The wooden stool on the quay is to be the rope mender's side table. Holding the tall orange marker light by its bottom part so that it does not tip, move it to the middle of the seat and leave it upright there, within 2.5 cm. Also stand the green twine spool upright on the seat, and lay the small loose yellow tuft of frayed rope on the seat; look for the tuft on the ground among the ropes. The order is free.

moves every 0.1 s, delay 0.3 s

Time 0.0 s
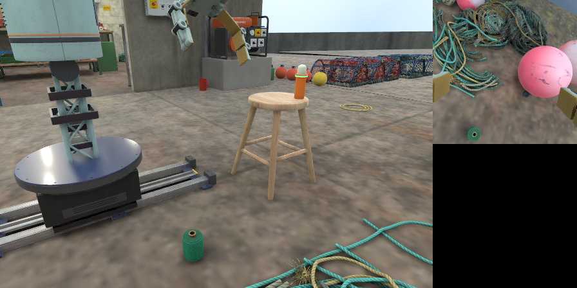C522 R502510424523578442426475437176e501328466

hold
R500502500
R500507500e500507500
R500514500e500514500
R500521500e500521500
R500526500e501526499
R500527500e502528499
R500522500e501523500
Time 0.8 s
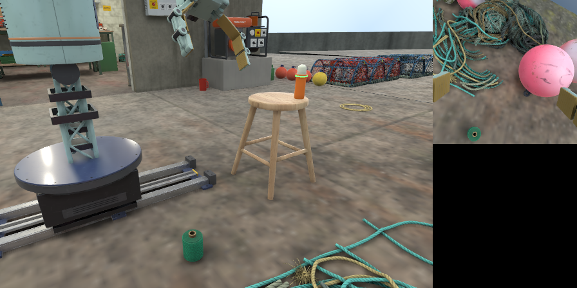C522 R502515424523578442426475437176e502331466

R500520500e500520500
R500521500e499520500
R500523500e500522500
R500522500e500523500
R500522500e500522500
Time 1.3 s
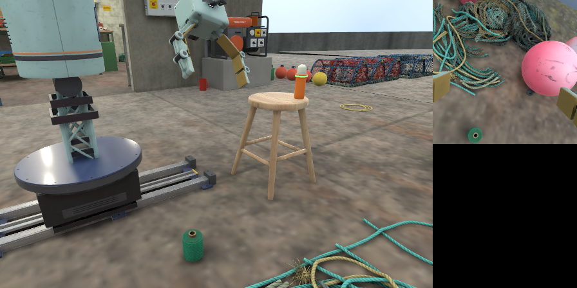C522 R502527424523578442426475437176e502344466

R500522500e500522500
R500522500e500521500
R500520500e499519500
R500515500e497514501
R500507500
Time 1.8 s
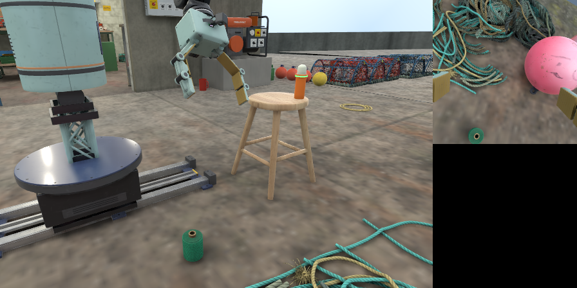C522 R502539424523578442426475437176e502355466

hold
hold
hold
hold
R507514500500500499460
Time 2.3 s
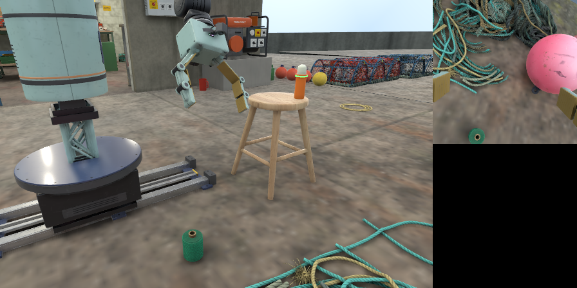C522 R502543424523578442426475437176e501361466

R514528500500499498460
R521542501500498497460
R523545502500498496460
R525550502501498496460
R525550502501498495460
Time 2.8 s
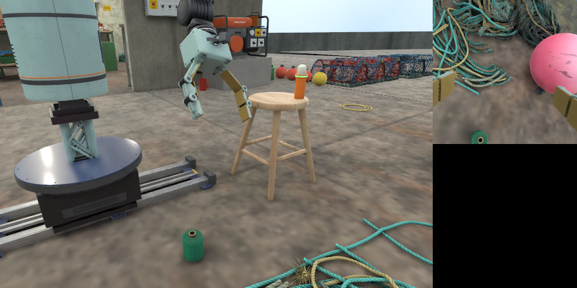C522 R505551424525578442426476437158e504367466

R525549502501497495460
R525549502501497495460
R526549502501497495460
R526550502501497495470
R525549502501497495500
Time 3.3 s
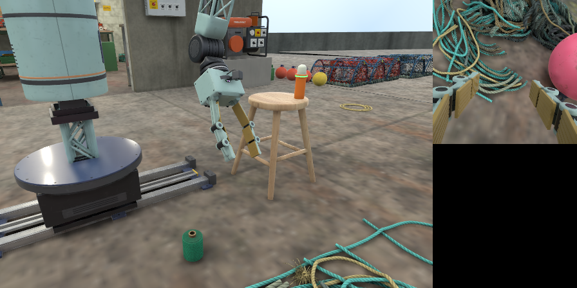C522 R518576425531576443426482435085e511393466

R525549502501497495500
R525549501501497495500
R525549501501497495500
R525549500501497495500
R525549500502497495500
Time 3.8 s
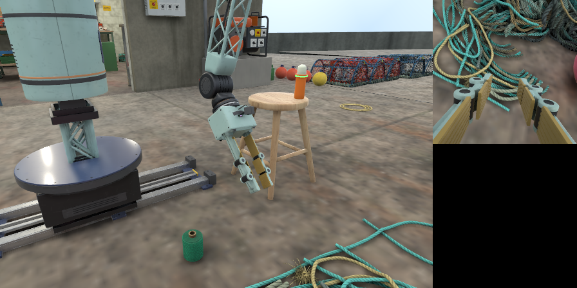C522 R532602426538574445427487433048e514420468

R525550500502497495500
R525549499501497495500
R524549498501497495500
R524548497501496495500
R522546497501496495500
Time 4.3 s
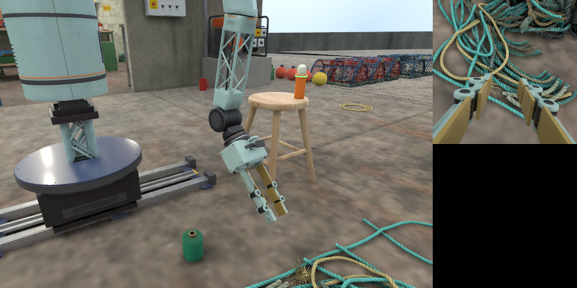C522 R545628426545572447428493431048e513446469

R520541497501497496500
R516533497501498496500
R513525496501498497500
R507514498
hold
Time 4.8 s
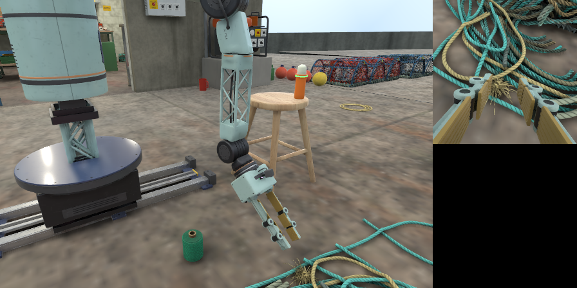C522 R557651424551569448430497428048e506473470

R500499500501499499500
hold
hold
R505510496
R511521492501500501500
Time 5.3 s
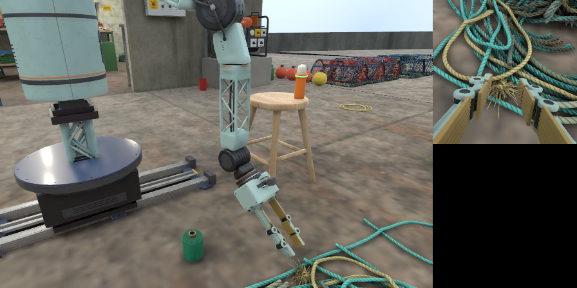C522 R559656423553568450431500427048e503481470

R514529489
R515529489501499501500
R513528490
R512523491502499500500
R508518494
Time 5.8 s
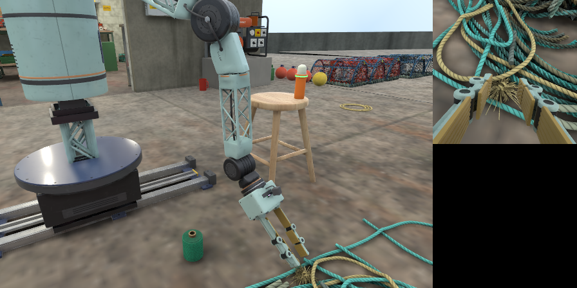C522 R564665420552569450431500428048e499488470

R507513495501499500500
hold
R501502499
hold
hold
